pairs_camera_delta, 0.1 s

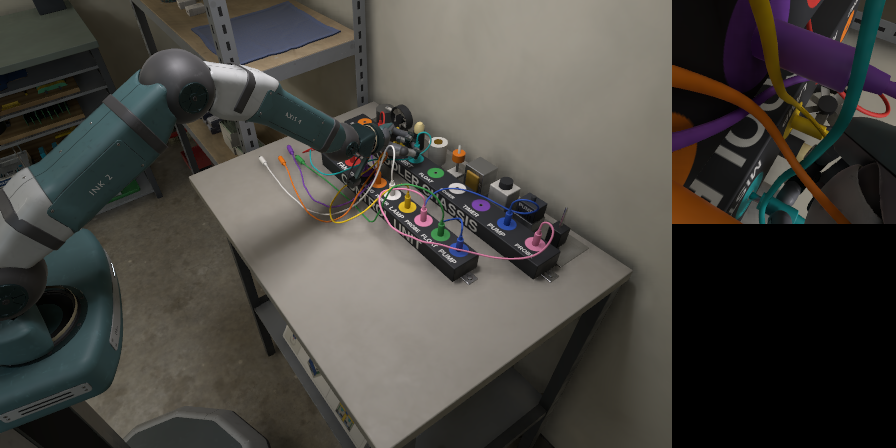R 192 -171 1064, 94 24 25, -4 -63 78, 0, tips 17 35 106, 18 56 109, 7 46 62. Base. Camera 1537, -8 -72 -69

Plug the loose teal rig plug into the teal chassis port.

position x=-1 y=+3 z=+2 rotation rx=-0.1 ry=-0.1 rz=+0.0 grip=-1 thumb thumb_x=+3 thumb_y=+17 thumb_z=-9 index index_x=+4 index_y=-16 index_z=-10 middle middle_x=+0 middle_y=+0 middle_z=+1 | base forward=+0 left=+0 turn_left=+0.0
